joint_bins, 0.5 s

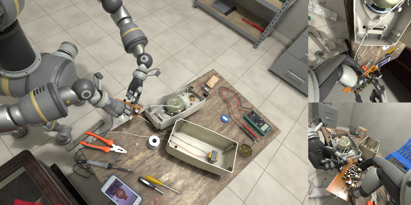R joints 26 43 -21 125 12 -59 61, 567 -201 135, 6 27 -96, 98 -21 0, 59, tips 12 5 105, 21 77 105, 5 75 106, -8 36 48, -18 34 43. L joints 75 15 -72 66 -68 45 -88, 611 -148 119, -15 -97 17, 4 17 98, 6, tips 15 -29 104, 19 -48 104, 7 -48 104, -8 -36 47, -18 -35 43. Torso joints 100. Camera 669 -588 853, 4 53 -85, 98 13 12

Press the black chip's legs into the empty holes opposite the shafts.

128 128 128 128 128 128 128 141 128 128 128 128 128 128 128 128 128 128 128 128 128 128 128 127 131 129 129 129 130 126 32 124 155 143 129 114 134 129 114 135 129 129 132 128 129 131 128
